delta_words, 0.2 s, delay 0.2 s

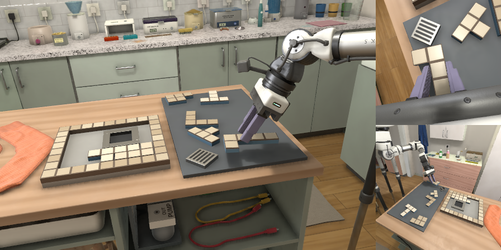R 115 357 649, -50 87 0, 1 0 100, 29. Base. Camera 426, -2 45 89, 100 5 0

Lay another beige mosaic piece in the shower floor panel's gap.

R up 13 close 29
